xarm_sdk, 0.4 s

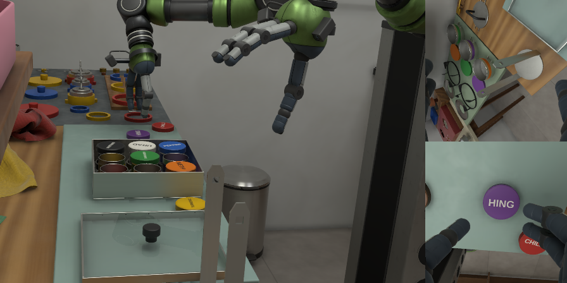R 450 -297 90, 0 0 -100, 19 -98 0, 57, tips 0 -37 145, 12 37 146, -12 36 146. L 369 360 286, 62 31 -72, -65 -31 -69, 126, tips 0 75 145, 12 -74 147, -12 -74 147. Base. Camera 606 1109 457, -23 -93 -30, -97 22 7
right.set_servo_cartesian([449.9, -296.8, 90.4, 179.8, -0.2, 10.8])
right.set_gripper_position(383)
right.move_thumb(0.0, -37.3, 144.8)
right.move_index(11.5, 36.7, 146.3)
right.move_middle(-11.5, 36.4, 146.3)
left.set_servo_cartesian([369.2, 359.5, 286.3, -136.0, 0.3, -64.2])
left.set_gripper_position(850)
left.move_thumb(0.0, 75.2, 145.4)
left.move_index(11.5, -74.1, 146.5)
left.move_middle(-11.5, -74.1, 146.5)
base.move(0.0, 0.0, 0.0)

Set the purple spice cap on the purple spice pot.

right.set_servo_cartesian([451.3, -304.1, 90.6, 179.4, -0.2, 10.4])
right.set_gripper_position(385)
right.move_index(11.5, 36.8, 146.2)
right.move_middle(-11.5, 36.3, 146.4)
left.set_servo_cartesian([369.0, 359.7, 286.3, -136.0, 0.2, -64.2])
